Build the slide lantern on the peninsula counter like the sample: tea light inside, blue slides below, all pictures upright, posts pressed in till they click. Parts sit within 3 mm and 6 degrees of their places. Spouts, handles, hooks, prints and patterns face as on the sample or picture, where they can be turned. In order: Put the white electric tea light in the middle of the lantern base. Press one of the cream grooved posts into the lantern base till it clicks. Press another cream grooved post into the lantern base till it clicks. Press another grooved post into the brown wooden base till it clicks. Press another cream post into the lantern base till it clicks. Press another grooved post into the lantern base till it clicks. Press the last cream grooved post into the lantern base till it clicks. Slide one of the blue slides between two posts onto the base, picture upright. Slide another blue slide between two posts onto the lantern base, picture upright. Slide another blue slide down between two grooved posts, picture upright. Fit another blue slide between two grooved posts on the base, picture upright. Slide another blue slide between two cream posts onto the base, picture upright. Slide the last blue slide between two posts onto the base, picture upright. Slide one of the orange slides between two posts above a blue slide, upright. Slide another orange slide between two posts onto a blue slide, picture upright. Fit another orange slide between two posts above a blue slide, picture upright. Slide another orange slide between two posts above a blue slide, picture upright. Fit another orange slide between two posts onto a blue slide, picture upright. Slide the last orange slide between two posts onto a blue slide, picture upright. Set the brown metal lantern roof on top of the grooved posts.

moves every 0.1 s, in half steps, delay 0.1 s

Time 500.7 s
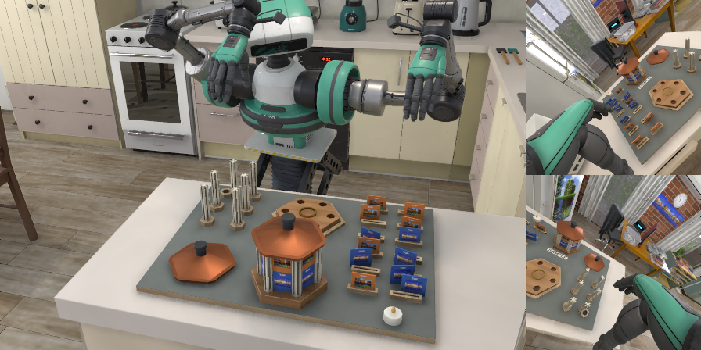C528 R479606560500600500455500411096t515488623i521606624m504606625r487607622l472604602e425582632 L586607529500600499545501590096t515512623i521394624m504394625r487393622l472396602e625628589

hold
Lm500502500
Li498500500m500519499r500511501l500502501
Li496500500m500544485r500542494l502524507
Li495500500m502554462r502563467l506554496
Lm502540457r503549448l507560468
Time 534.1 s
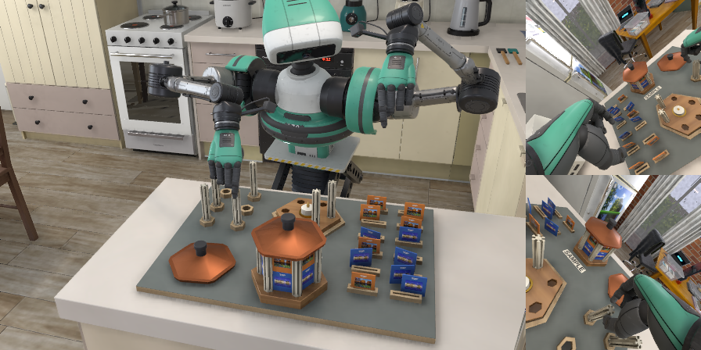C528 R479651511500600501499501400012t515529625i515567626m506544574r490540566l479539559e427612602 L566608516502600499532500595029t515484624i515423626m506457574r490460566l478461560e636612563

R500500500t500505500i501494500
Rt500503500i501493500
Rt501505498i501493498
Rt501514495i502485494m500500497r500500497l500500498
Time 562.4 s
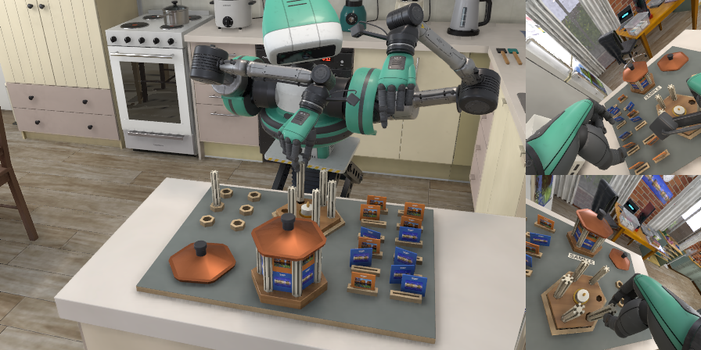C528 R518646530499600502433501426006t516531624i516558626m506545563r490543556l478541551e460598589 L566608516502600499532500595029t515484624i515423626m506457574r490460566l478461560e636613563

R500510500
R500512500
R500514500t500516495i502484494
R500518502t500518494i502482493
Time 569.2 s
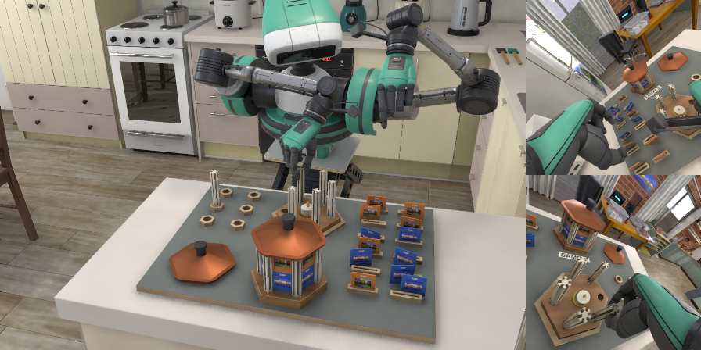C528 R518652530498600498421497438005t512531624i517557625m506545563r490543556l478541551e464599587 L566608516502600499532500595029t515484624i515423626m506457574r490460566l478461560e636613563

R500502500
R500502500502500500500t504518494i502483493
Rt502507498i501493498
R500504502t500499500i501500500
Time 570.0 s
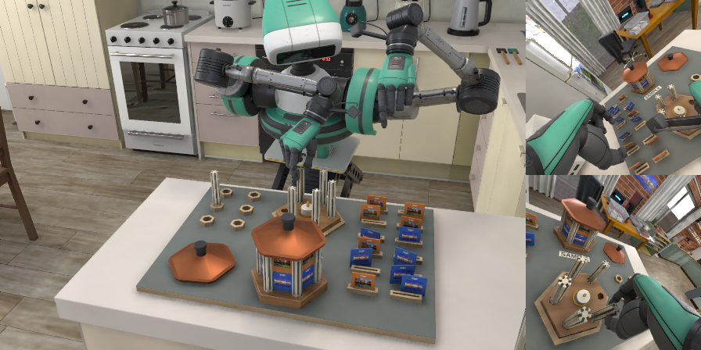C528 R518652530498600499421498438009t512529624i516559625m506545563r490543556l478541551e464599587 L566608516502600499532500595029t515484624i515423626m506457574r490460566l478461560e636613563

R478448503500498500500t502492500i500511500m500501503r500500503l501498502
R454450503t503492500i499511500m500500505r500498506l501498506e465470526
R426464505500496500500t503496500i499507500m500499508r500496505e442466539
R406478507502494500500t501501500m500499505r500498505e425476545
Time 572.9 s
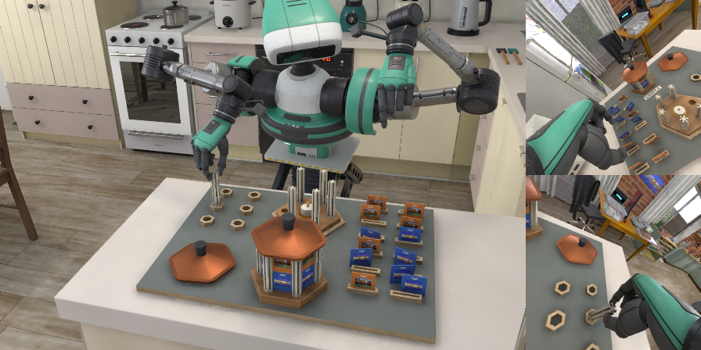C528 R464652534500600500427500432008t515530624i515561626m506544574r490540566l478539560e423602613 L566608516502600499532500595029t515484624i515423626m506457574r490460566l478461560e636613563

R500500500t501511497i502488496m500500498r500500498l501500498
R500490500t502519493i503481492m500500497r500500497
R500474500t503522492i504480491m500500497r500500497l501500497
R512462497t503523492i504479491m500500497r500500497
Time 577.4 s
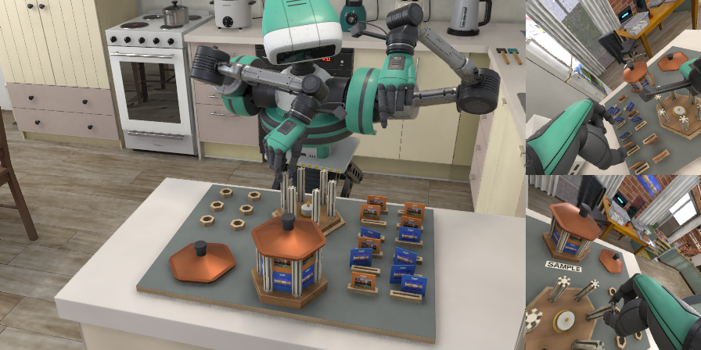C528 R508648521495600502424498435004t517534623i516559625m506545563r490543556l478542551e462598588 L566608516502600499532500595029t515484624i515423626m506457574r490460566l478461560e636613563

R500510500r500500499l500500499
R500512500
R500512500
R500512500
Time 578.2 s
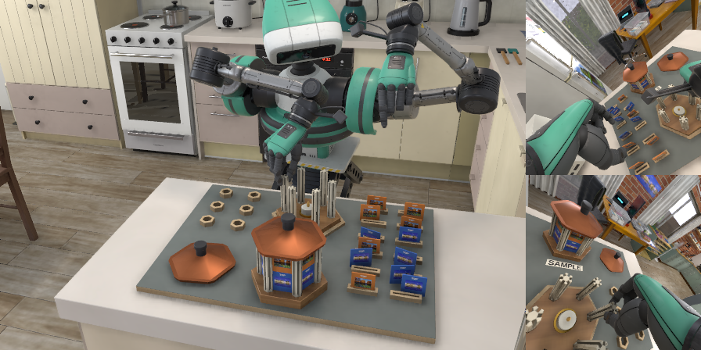C528 R508650521495600502424497435003t516535623i516560625m506545563r490543556l478542551e461599588 L567608516502600499532500595029t515484624i515423626m506457574r490460566l478461560e636613563

R500520500
R500520500t504538479i509459475
hold
hold
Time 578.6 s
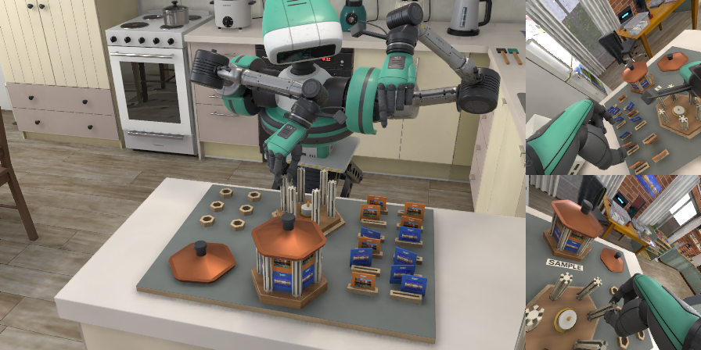C528 R508651521495600502424497435003t516535623i516561625m506545563r490543556l478542551e461600587 L567608516502600499532500595029t515484624i515423626m506457574r490460566l478461560e636613563

R500520500t503526489i506470487
Rt501506498i501492498
Rt500499500i500501500
R496514500i500502500
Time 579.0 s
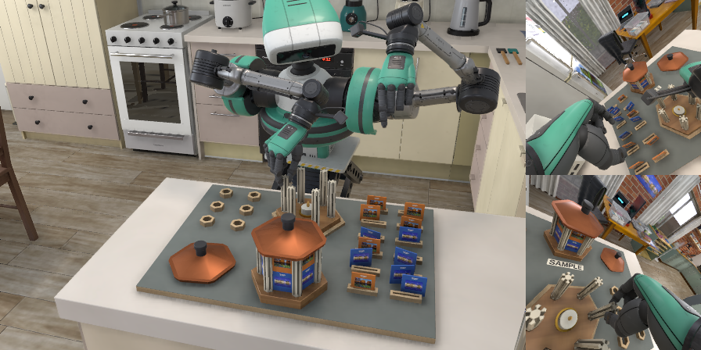C528 R508651521495600502424497435004t516534623i515560625m506545563r490543556l478542551e461600587 L567608516502600499532500595029t515484624i515423626m506457574r490460566l478461560e636613563

R496492498t500499500i500502500
R498464498500500498500t501499500i500502500
R500450500497500494500t500494500i500506500m500500502r500499502l500499501
R502454500497500490500t499498501i500497500m500498511r500497511l501497509
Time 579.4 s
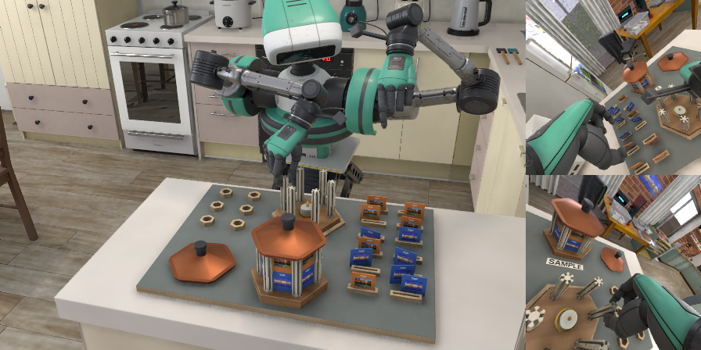C528 R508650521495600503424498435009t516531624i515563626m506545563r490543556l478542551e461600587 L566608516502600499532500595029t515484624i515423626m506457574r490460566l478461560e636613563

R502478500t499498501i500495500m500498511
R502502498500500496500t499499501r500499507
Rt500499500i501494500
Ri501494500
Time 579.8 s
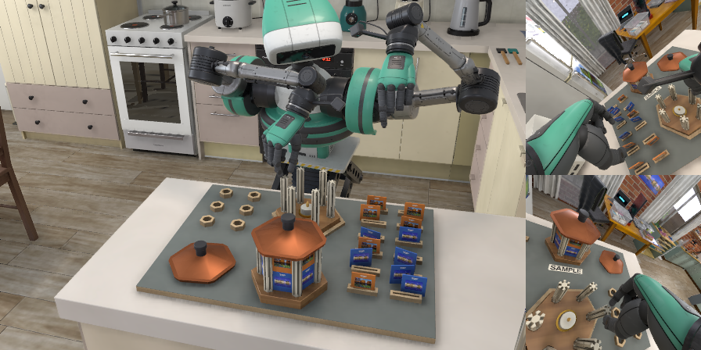C528 R508645521500600501424501435010t515528624i516561626m507543574r490540566l479539559e460598588 L566608516502600499532500595029t515484624i515423626m506457574r490460566l478461560e636613563

Ri500494500
Ri500494500
Rt501505499i501495498
Rt501515496i502486494m500500498r500500498l500500498
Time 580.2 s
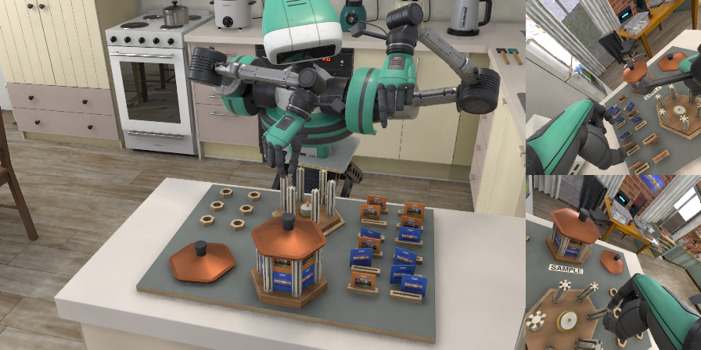C528 R509645521500600501424501435007t515527624i516554626m507543574r490540566l479539560e460599588 L566608516502600499532500595029t515484624i515423626m506457574r490460566l478461560e636613563

Rt500509499i501493497m500500497r500500497
hold
Ri501497499
R500502502t500499500i500499500m500500498r500501498l500501498
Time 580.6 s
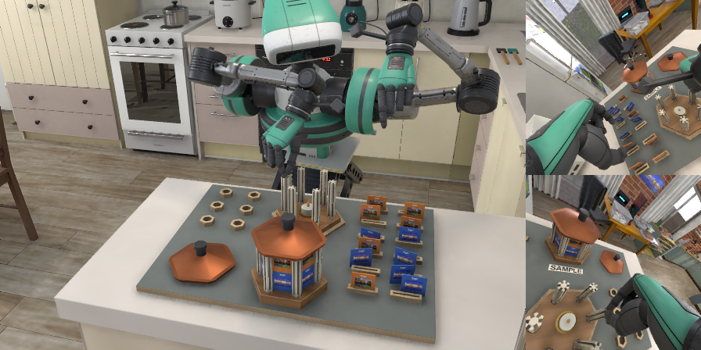C528 R508645521500600501424501435000t515536623i517549624m507543572r490540564l479539558e460599588 L566608516502600499532500595029t515484624i515423626m506457574r490460566l478461560e636613563

R500506500t500501501i500502501m500500503r500500503l500500502
R500510500t500502501
R500514500
R500518500500500500500t500505500
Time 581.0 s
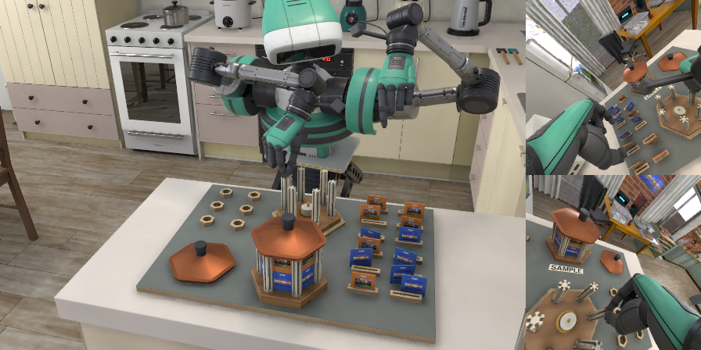C528 R509645521500600501424501435000t515536624i517548624m507543573r490540565l479539559e460599588 L566608516502600499532500595029t515484624i515423626m506457574r490460566l478461560e636613563

R500522500t499506500
R500526500t500506500
R502532500t501513496i501495498m500500499r500500499
R502536500502500500500t503529486i504479489m500500497r500500497l500500498
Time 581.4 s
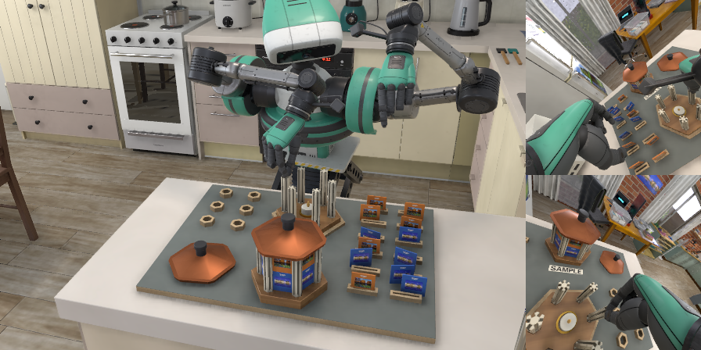C528 R508645521500600500424500435000t515537626i518548624m507543574r490540566l479539559e459599588 L567608516502600499532501595029t515484624i515423626m506457574r490460566l478461560e636613563

R502540500t506542475i507467478l501500497
R502544500504498500500t507543473i508465475m500500497r500500497
R502502498504498500500m500500497r500500497l501501497 L499502494
Rm500500497
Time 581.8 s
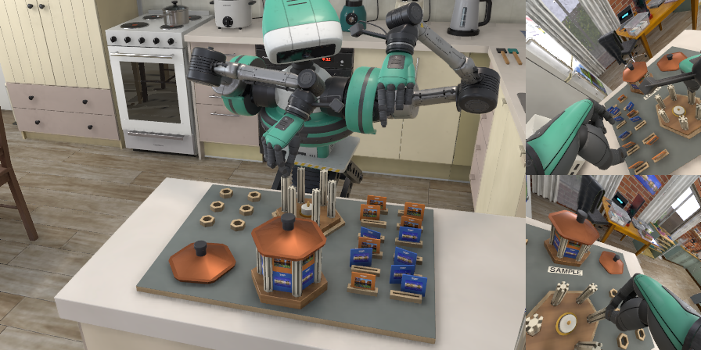C528 R508645521501600498423499436000t515538625i518546623m507543571r491540563l479539557e459599588 L566608517502600499532501595029t515484624i515423626m506457574r490460566l478461560e636613563

Rt508542474m500500497r500500497l500500498
Rt512536478i507471478m500500497r500500497l500500498
Rt510523486i503485488m500500497l500500498
Rm500500497r499501498l500501498
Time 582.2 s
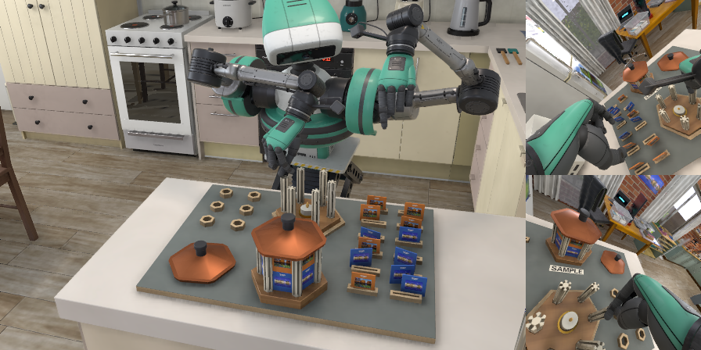C528 R509646520501600500424500435000t510556616i521531615m506545567r491540560l479540554e459599588 L566608516502600499532500595029t515484624i515423626m506457574r490460566l478461560e636613563

R500486502t509519489i503488491m500500497r499501497l500501498
R500466502t507511494i502494496m500500497l500501498
R500440502t506502499i501501501m500500497r500501497l500501498
R500422502t504476508i498521510m500497508r500499506l500498506
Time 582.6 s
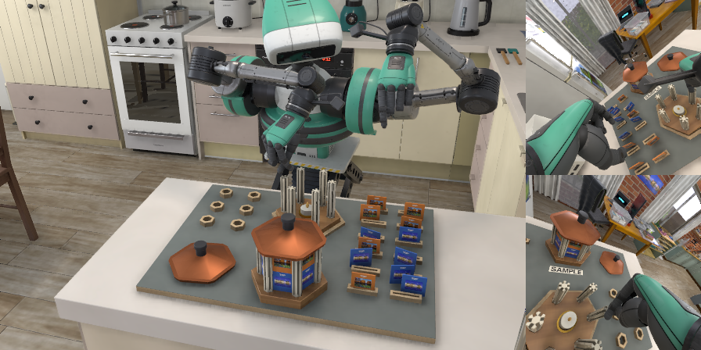C528 R509643521501600500424500435000t510558615i520532616m506547567r490541556l478541551e459598589 L566608516502600499532500595029t515484624i515423626m506457574r490460566l478461560e636613563

R500420500t503478508r500499510l501498509e522458520
R500436500t504480507e522460520
R500460500t504485505
R500482500t504491503l500500501
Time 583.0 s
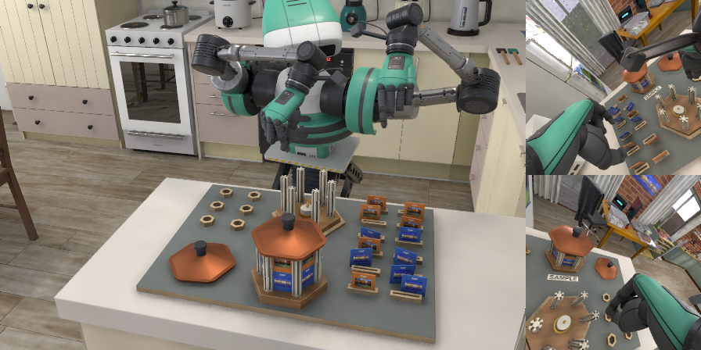C528 R508628521501600500424500435000t509544620i519543622m506544574r490540565l479539559e463591592 L566608516502600499532500595029t515484624i515423626m506457574r490460566l478461560e636613563

Rt504493503i500510503
Rt502500501i500502501
Rt501502501
R500500502t501503500 B500499501
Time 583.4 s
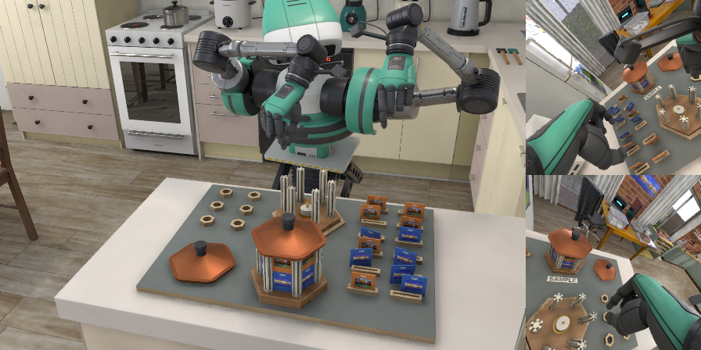C528 R508626521501600500424500435000t512536624i519553626m506544574r490540566l479539560e464590593 L566608516502600499532500595029t515484624i515423626m506457574r490460566l478461560e636613563

Rt501504500i499498499 B502491508
Rt501504500 B505476520
B508460533
Rt502506498i501493498 B510449542
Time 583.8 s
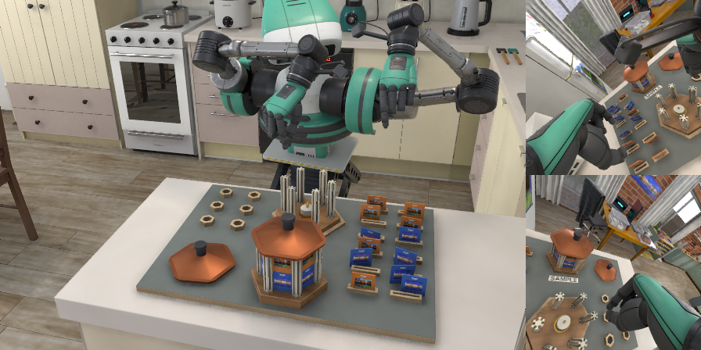C528 R509626521500600500426500433000t513540624i518552626m506544574r490540566l479539560e458590592 L567609518501600499529500596029t515484624i515423626m506457574r490460566l478461560e632613570

Rt503522490i504476489m500500497r500501498l500500498 B511446545
Rt504527486i505471484r500500497l501500497 B511450542
Rt503518492i503481491m500500497r500500497l501501497 B509461533
Rt504508497i503491496m500500497r500500497l501501497 B505477520
